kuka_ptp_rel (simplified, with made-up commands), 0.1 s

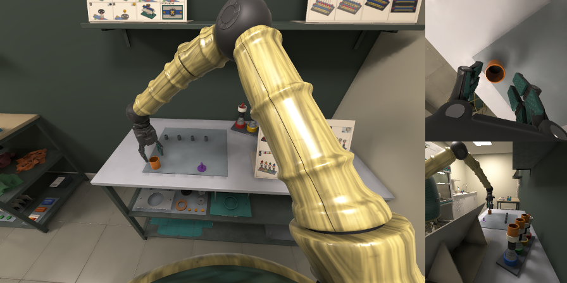R joints 125 -3 41 89 -42 -51 34, 737 148 98, 0 0 -100, 40 -91 0, 64. Torso joints 636. Base. Head -13 40. Camera 133 -19 644, 75 -17 -64, -22 -98 0

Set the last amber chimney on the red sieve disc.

PTP_REL {A1 -0.13, A2 -0.15, A3 -0.06, A4 -0.07, A5 0.00, A6 0.12, A7 0.05}
